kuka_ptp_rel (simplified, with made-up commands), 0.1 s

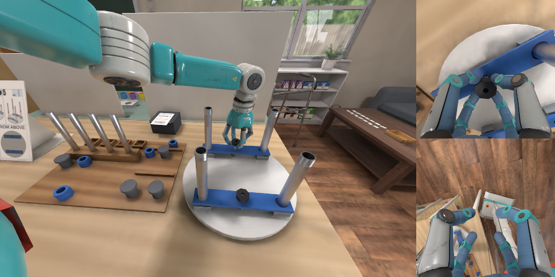R joints 57 107 -41 129 -67 91 72, 299 -401 1191, 0 0 -100, -87 49 0, 46, tips 0 -30 123, 30 0 123, 0 30 123, -30 0 123. L joints 58 23 -60 56 -118 81 -7, 541 172 870, -2 2 -100, 68 -74 -2, 28, tips 0 20 123, 20 0 123, 0 -21 123, -21 0 123. Torso joints 564. Base. Head 32 36. Camera 150 46 1174, 69 43 -59, 53 -85 0

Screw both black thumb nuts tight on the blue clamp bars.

R: GRIP(46.7)
L: PTP_REL {A1 -0.07, A2 -0.12, A3 -0.07, A4 -0.15, A5 -0.05, A6 -0.16, A7 -0.01}
L: GRIP(12.9)
